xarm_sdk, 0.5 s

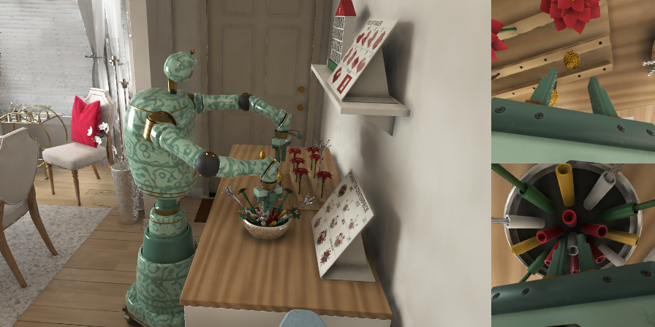R 511 -251 906, 0 0 -100, 87 50 0, 15. L 558 70 1029, 1 -1 -100, -43 -90 0, 49. Base. Camera 546 -1755 1691, -8 93 -35, 100 9 2
right.set_servo_cartesian([511.0, -251.3, 905.9, -180.0, 0.0, 119.9])
right.set_gripper_position(113)
left.set_servo_cartesian([557.5, 70.4, 1029.4, 179.9, -0.7, -25.7])
left.set_gripper_position(381)
base.move(0.0, 0.0, 0.0)

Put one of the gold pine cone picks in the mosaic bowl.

right.set_servo_cartesian([509.4, -250.6, 903.3, -180.0, 0.0, 119.6])
right.set_gripper_position(0)
left.set_servo_cartesian([558.3, 71.5, 1029.7, 180.3, -0.6, -25.7])
left.set_gripper_position(358)
base.move(0.1, 0.0, 0.0)
